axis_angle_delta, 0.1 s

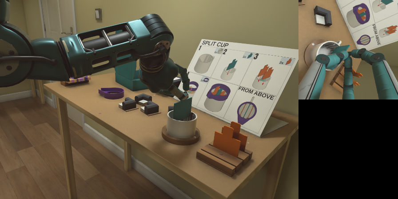R 531 124 145, 78 22 -59, 53 -72 43, 6, tips 0 -9 152, 14 8 152, -8 5 153. Base. Camera 210 -398 341, 36 87 -34, 93 -38 2

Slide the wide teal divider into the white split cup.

position: -0.1 -0.1 -2.2; rotation: 0.11 0.42 -0.90 0.1; gripper: 0.0; thumb: 0.0 0.4 -0.2; index: 0.0 0.0 0.0; middle: 0.5 -0.2 -0.2
